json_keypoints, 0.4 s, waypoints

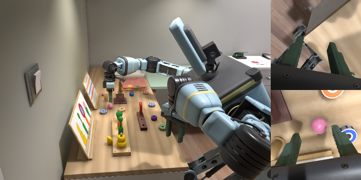R 604 -365 70, 0 -1 -100, -1 100 -1, 57. L 358 212 173, 0 1 -100, 62 -79 0, 44. Base. Camera 589 878 647, -10 -92 -39, -99 10 2
{"right": {"points": [604.0, -364.4, 189.8, 604.0, -404.0, 70.1, 603.4, -326.6, 69.5]}, "left": {"points": [358.2, 211.8, 292.5, 378.1, 187.1, 172.4, 338.5, 237.7, 172.6]}, "base": [0.0, 0.0, 0.000]}

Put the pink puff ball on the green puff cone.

{"right": {"points": [607.6, -357.6, 137.4, 607.7, -397.2, 17.8, 607.2, -319.8, 17.1]}, "left": {"points": [358.2, 211.8, 292.4, 378.1, 187.1, 172.3, 338.5, 237.8, 172.5]}, "base": [0.1, -0.1, 0.000]}
